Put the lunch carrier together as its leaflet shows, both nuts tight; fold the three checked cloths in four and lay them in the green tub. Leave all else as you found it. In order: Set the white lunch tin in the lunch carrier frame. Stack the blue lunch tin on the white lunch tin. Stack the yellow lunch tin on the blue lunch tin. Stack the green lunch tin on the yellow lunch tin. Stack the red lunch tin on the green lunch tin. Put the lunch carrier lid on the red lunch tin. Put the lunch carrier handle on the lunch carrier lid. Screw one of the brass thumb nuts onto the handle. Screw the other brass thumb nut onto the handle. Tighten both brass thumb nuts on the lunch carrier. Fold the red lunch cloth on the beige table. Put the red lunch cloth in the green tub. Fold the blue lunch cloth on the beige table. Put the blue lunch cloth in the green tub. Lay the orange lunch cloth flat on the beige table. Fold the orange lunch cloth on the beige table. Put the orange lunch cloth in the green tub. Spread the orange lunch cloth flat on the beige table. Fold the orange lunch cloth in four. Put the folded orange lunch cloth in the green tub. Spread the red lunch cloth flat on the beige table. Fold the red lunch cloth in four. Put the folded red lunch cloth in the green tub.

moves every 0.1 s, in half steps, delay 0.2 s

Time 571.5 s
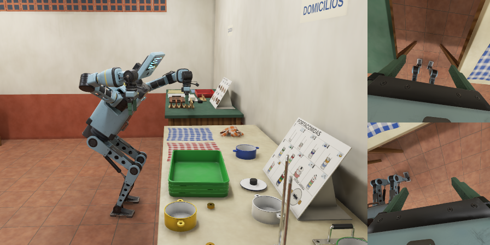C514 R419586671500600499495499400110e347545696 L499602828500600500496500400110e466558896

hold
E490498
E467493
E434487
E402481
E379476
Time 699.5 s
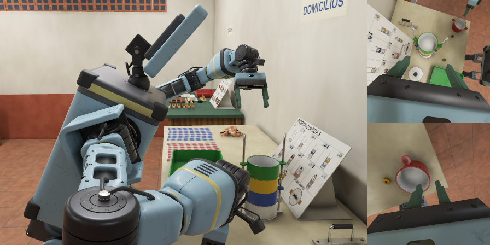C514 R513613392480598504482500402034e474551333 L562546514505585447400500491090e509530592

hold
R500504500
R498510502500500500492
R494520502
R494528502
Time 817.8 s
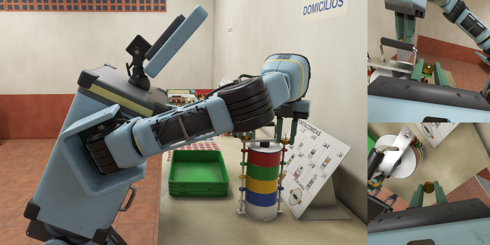C514 R578560459499600500589501454027e532520396 L550563480508509401400500492026e503575596

R540474553500496498500
R526484552
R510496551498498498500
R498504552
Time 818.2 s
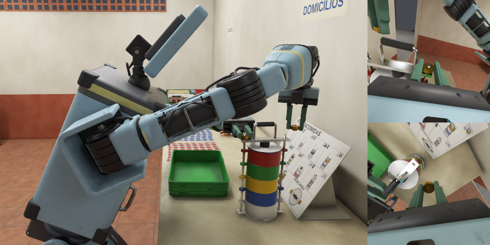C514 R587553470500600500590500457027e534518417 L550563480508509401400500492026e503575596

R492510548500500500500
R491512539
R492516527
R493518517
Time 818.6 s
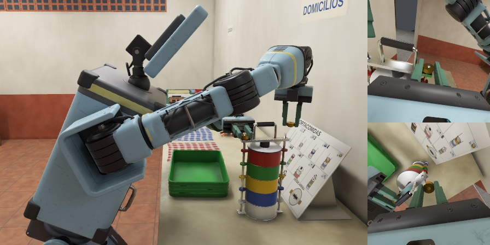C514 R587554482500600500590500457027e533520431 L550563480508509401400500492026e503575596

R495516510
R498514502
R498512500
R498508500
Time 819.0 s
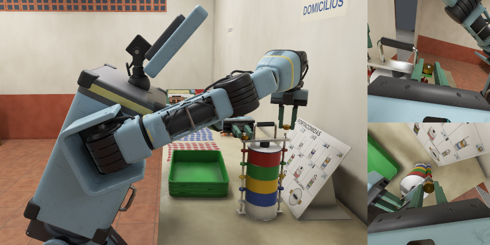C514 R586558484500600500590500457027e533521431 L550563480508509401400500492026e503575596

hold
hold
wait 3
R500502498
R498504498
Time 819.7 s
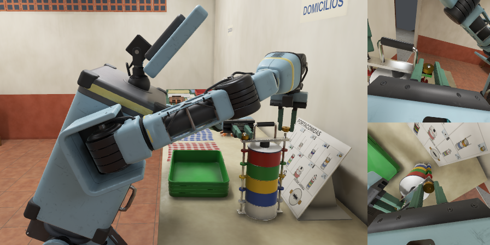C514 R585559484500600500590500457027e534522431 L550563480508509401400500492026e503575596

R498506498
R500506500e498498496
R500506500e498496498
R500504500
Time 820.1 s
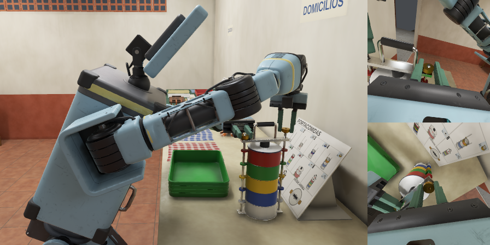C514 R585560484500600500590500457027e534522430 L550563480508509401400500492026e503575596

R500504500
hold
hold
hold
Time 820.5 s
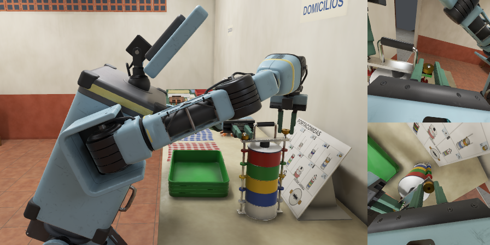C514 R585561484500600500590500457027e534522429 L550563480508509401400500492026e503575596

hold
R500502500
R500504500
R500506500
R500508500
R500508500
R500508500
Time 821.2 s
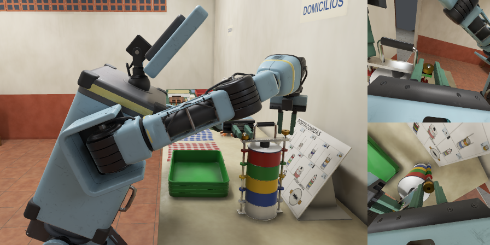C514 R585562484500600500590500457027e534522429 L550563480508509401400500492026e503575596

R500508500
R500508500
R500506500
R500506500
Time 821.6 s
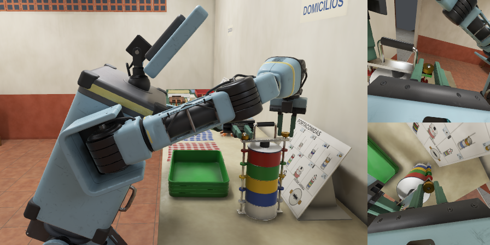C514 R585564484500600500590500457027e534523428 L550563480508509401400500492026e503575596

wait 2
R500506500500538500500
R500506500500578500500
R500506500500592500500e498492500
R500506500500594500500
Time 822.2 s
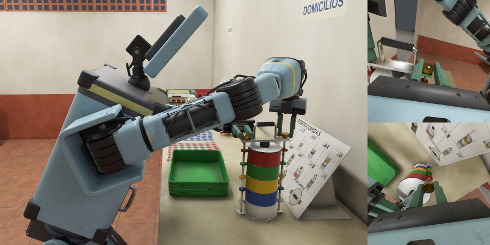C514 R585564484500600500581500441027e535523428 L550563480508509401400500492026e503575596

R500506500500592500500
R500506500500592500500
R500506500500594500500e498492500
R500506500500594500500
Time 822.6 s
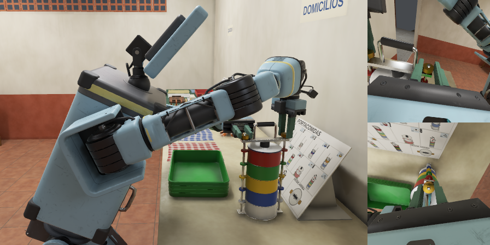C514 R585564484500600500524500403027e534522428 L550563480508509401400500492026e503575596

R500506500500594500500
R500506500500594500500e498492502
R500506500500592502500
R500506500498586502500
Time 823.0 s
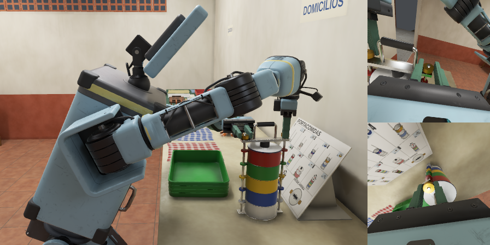C514 R585564484501600500464500407027e534520428 L550563480508509401400500492026e503575596

R500506500498554500500
R500506500500522500500
hold
hold
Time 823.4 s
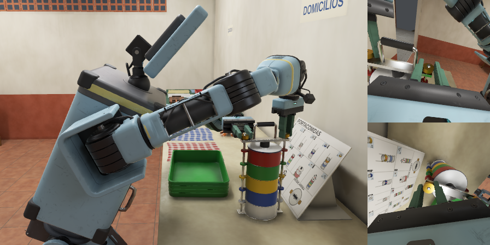C514 R585564484500600500418500442027e533519428 L550563480508509401400500492026e503575596

R500504500
R500502500500500500510
R500502500500500500508
R500500500
hold
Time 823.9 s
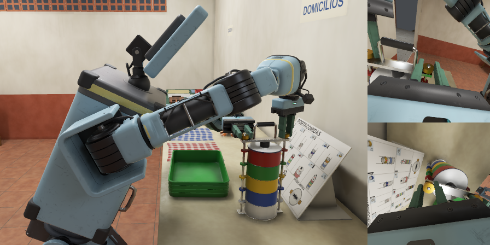C514 R585564484500600500418500443036e533519428 L550563480508509401400500492026e503575596

R500498500500494500500
R500500500500460500500e500496504
R500502500500426500500
R500500502500410500500
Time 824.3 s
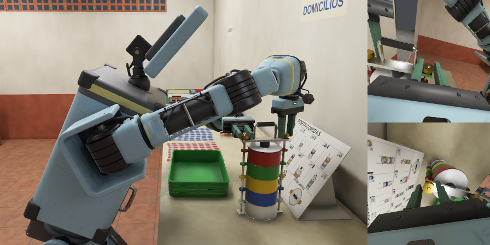C514 R585564484500600500421500439035e533519429 L550563480508509401400500492026e503575596

R500500500500408500500
R500500500500408500500e502506500
R500500500500408500500
R500500500500408500500
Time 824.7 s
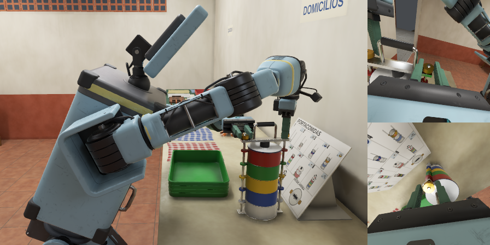C514 R585564484500600500468500405035e534520428 L550563480508509401400500492026e503575596

R500500500500408500500
R500500500500408500500e502502502
R500500500500408500500
R500500500500408500500
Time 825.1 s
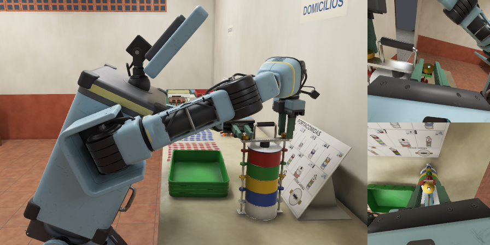C514 R585564484500600500544500410035e534522428 L550563480508509401400500492026e503575596

R500502500500416500500
R500500500500446500500
hold
hold
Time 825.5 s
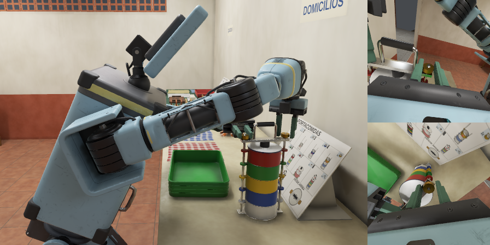C514 R585564484500600500589500454035e535524428 L550563480508509401400500492026e503575596

hold
R500500500500500500481
hold
hold
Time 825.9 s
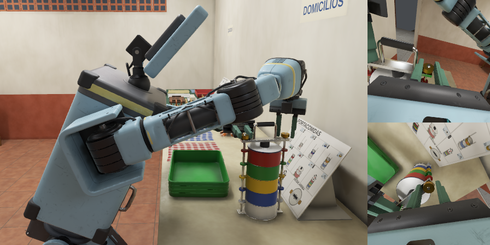C514 R585564484500600500591500458028e535524428 L550563480508509401400500492026e503575596

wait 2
R500502500
R500502500500522500500e498494500
R500502500500558500500
R500502500500582500500
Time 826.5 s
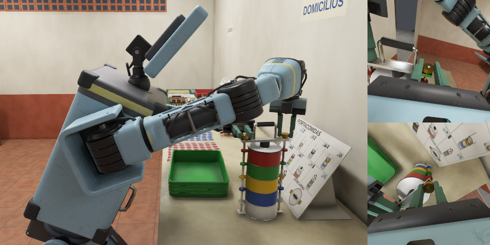C514 R585564484500600500588500452026e535523428 L550563480508509401400500492026e503575596

R500502500500592500500e498492502
R500502500500594500500
R500502500500592500500
R500502500500592500500e496490500
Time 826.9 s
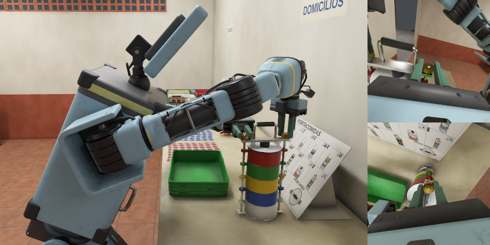C514 R585564484500600500540500408026e534522428 L550563480508509401400500492026e503575596

R500502500500592500500
R500502500498592500500
R500502500500592500500
R500502500500592500500e496492500
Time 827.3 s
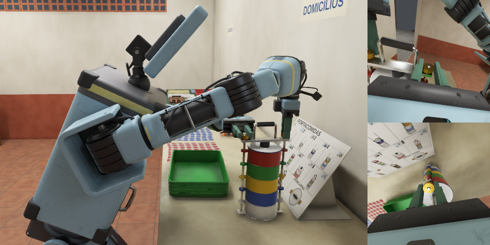C514 R585564484500600500480500402026e534521428 L550563480508509401400500492026e503575596

R500502500500592500500
R500502500500572500500
R500502500500534500500
R500500500500508500510
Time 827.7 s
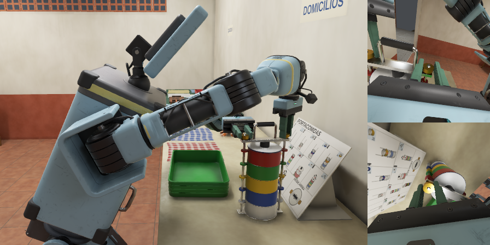C514 R585564484500600500420500440026e533519429 L550563480508509401400500492026e503575596

R500500500500500500509
hold
hold
R500500500500480500500
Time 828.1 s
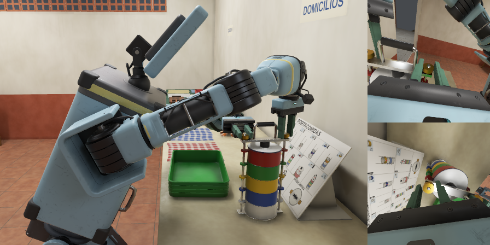C514 R585564484500600500418500443035e533519428 L550563480508509401400500492026e503575596

R500500500500442500500e500500500
R500500500500416500500
R500500500500408500500
R500500500500408500500
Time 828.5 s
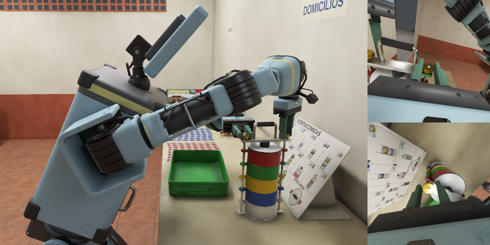C514 R585564484500600500437500422035e533519428 L550563480508509401400500492026e503575596

R500500500500408500500e502502502
R500500500500408500500
R500500500500408500500
R500500500500408500500
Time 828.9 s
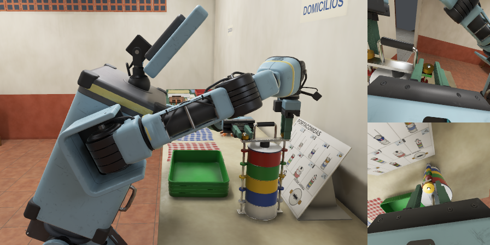C514 R585564484500600500511500401035e534521428 L550563480508509401400500492026e503575596

R500500500500408500500e502502502
R500500500500408500500
R500500500500408500500
R500502500500430500500
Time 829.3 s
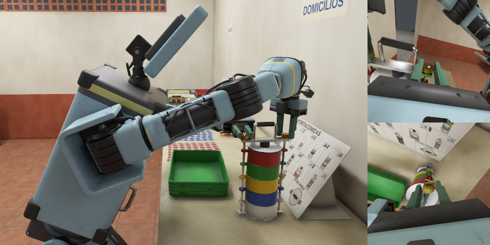C514 R585564484500600500572500431035e534522428 L550563480508509401400500492026e503575596

R500500500500466500500
hold
hold
R500500500500500500481
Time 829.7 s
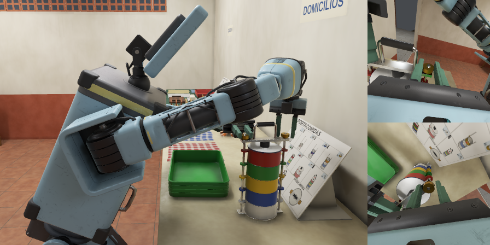C514 R585564484500600500590500457035e535524428 L550563480508509401400500492026e503575596

hold
hold
hold
hold
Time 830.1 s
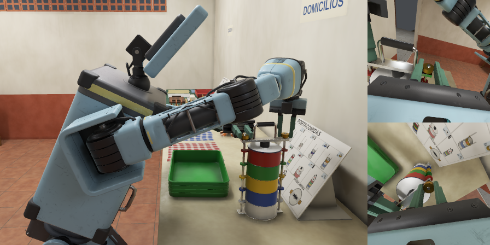C514 R585564484500600500591500458025e535524428 L550563480508509401400500492026e503575596

hold
R500502500500506500500
R500502500500538500500
R500502500500574500500e496490500
R500502500500590500500
R500502500500592500500
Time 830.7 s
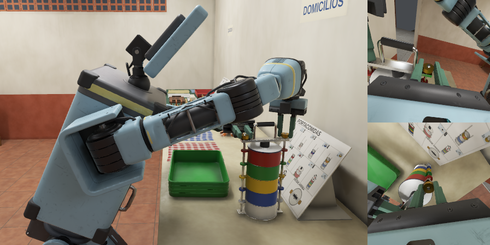C514 R585564484500600500575500434025e534523428 L550563480508509401400500492026e503575596

R500502500500592500500
R500502500500592500500e498492502
R500502500500592500500
R500502500500594500500
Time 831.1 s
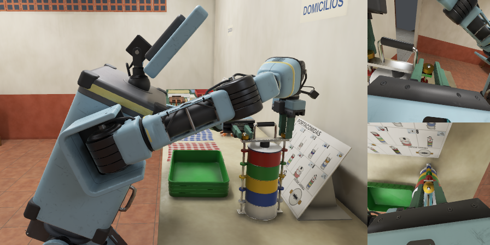C514 R585564484500600500515500401025e534521428 L550563480508509401400500492026e503575596

R500502500500594500500e498492502
R500502500500592500500
R500502500500592500500
R500502500500586502500e496490506
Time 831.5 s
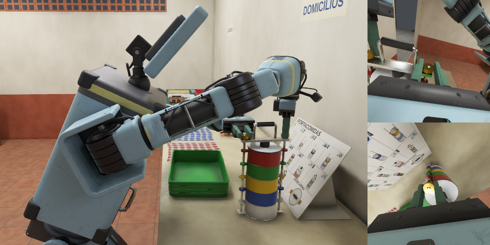C514 R585564484501600500448500415025e533520428 L550563480508509401400500492026e503575596

R500502500500552502500
R500502500498518500500
hold
hold
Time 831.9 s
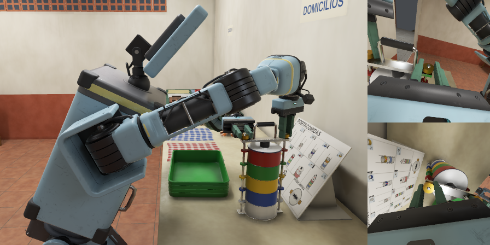C514 R585564484500600500418500443025e533518429 L550563480508509401400500492026e503575596

hold
R500500500500500500510
hold
hold
R500500500
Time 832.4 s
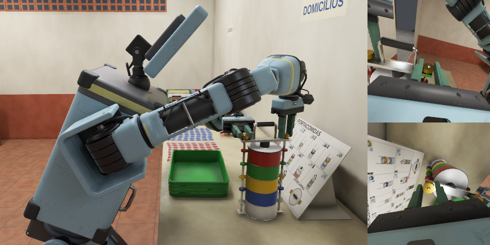C514 R585564484500600500418500443035e533518429 L550563480508509401400500492026e503575596

R500500500498492500500
R500500500500460500500
R500500500500426500500
R500500500500410500500
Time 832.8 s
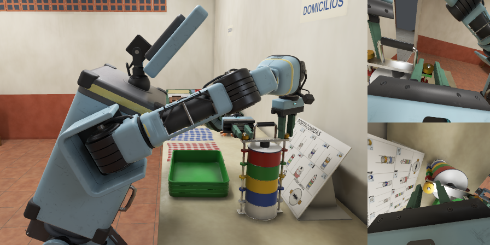C514 R585564484500600500425500433035e533519429 L550563480508509401400500492026e503575596

R500500500500408500500
R500500500500408500500e502504500
R500500500500408500500
R500498500500410500500
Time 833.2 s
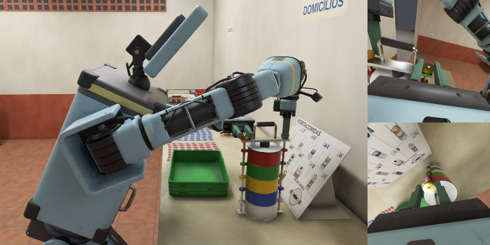C514 R585564484500600500485500401035e534521428 L550563480508509401400500492026e503575596

R500500500500408500500e504506500
R500500500500408500500
R500500500500408500500
R500502500500408500500e502502502
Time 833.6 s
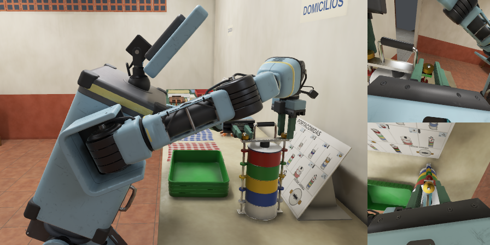C514 R585564484501600500544500410035e534522428 L550563480508509401400500492026e503575596

R500500500500414500500
R500498500500446500500
hold
hold
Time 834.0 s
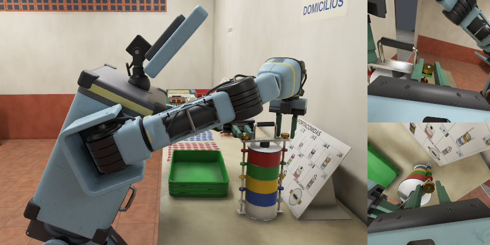C514 R585564484500600500590500457035e535523428 L550563480508509401400500492026e503575596

hold
R500500500500500500481
hold
hold
hold
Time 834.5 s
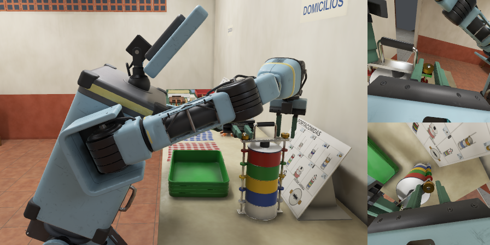C514 R585564484500600500591500458027e535523428 L550563480508509401400500492026e503575596

hold
R500502500
R500502500500522500500
R500502500500558500500
R500502500500584500500
R500502500500592500500e498490502
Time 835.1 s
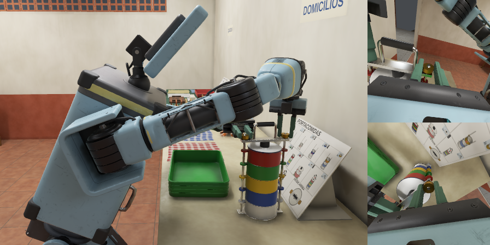C514 R585564484500600500585500447027e535523428 L550563480508509401400500492026e503575596

R500502500500592500500
R500502500500592500500
R500502500500592500500
R500502500500592500500e498490504
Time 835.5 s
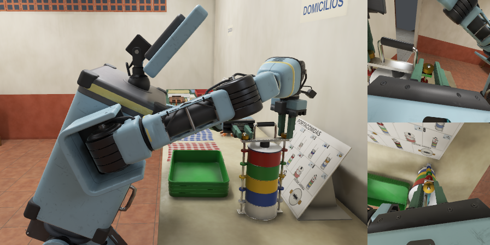C514 R585564484500600500540500408027e534522428 L550563480508509401400500492026e503575596

R500502500500592500500
R500502500500592500500
R500502500500592500500
R500502500500592500500e496488504
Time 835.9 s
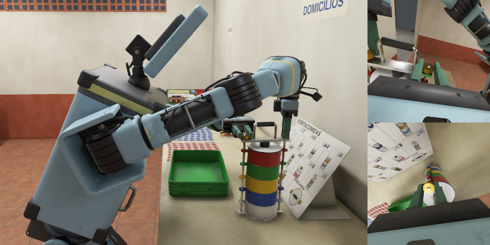C514 R585564484500600500464500407027e533520428 L550563480508509401400500492026e503575596

R500502500500572502500
R500502500500534502500
R500502500498508500510
R500502500498500500509
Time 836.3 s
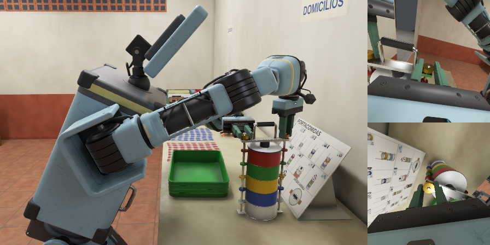C514 R585564484500600500418500442027e533519429 L550563480508509401400500492026e503575596

hold
hold
hold
hold
